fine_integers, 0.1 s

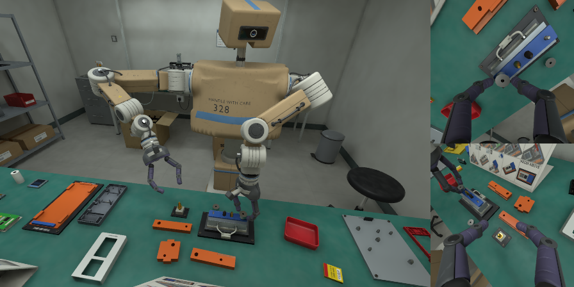R 409 -205 159, 46 54 -70, 62 -76 -18, 50, tips 0 -33 146, 0 33 146. L 432 59 95, 0 0 -100, -68 -74 0, 31, tips 0 24 146, 0 -24 147. Base. Camera 903 9 641, -85 -10 -51, -14 99 3
40935,-20539,15929,-24546,-7675,-9036,4995,0,-3345,14638,0,3310,14649,43201,5920,9506,-29272,11383,-54,3106,0,2415,14606,0,-2351,14691,0,0,0

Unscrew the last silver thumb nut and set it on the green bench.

40919,-20553,15925,-24548,-7678,-9039,5027,0,-3348,14643,0,3262,14644,43201,5914,9587,-27984,14245,-52,3082,0,2352,14602,0,-2309,14615,-3,0,0
